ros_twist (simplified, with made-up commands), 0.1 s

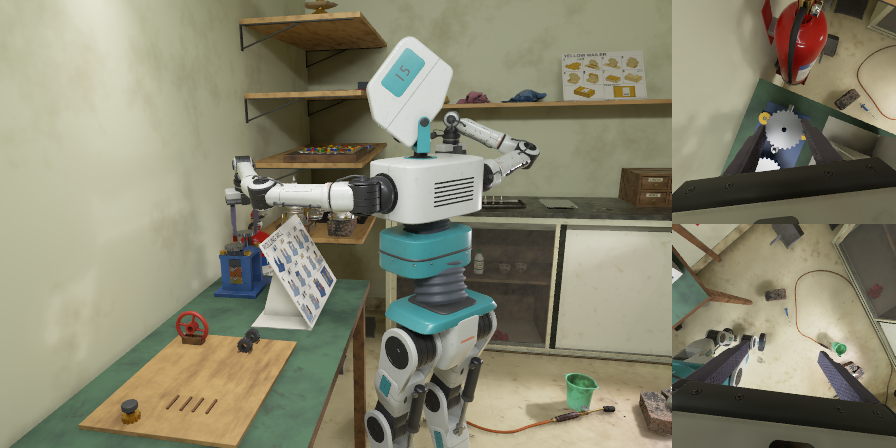R 300 -400 339, 0 0 -100, 0 -100 0, 128. L 646 330 212, 19 -5 -98, -28 -96 0, 66. Base. Camera -958 1050 659, 79 -56 -24, -58 -81 -2

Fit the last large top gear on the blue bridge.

right_twist: {linear: {x: 0.000, y: 0.000, z: 0.000}, angular: {x: 0.00, y: 0.00, z: 0.00}}
right_gripper: {position: 0.128}
left_twist: {linear: {x: 0.004, y: 0.004, z: -0.016}, angular: {x: 0.00, y: 0.00, z: 0.00}}
left_gripper: {position: 0.056}
cmd_vel: {linear: {x: 0.000, y: 0.000}, angular: {z: 0.00}}
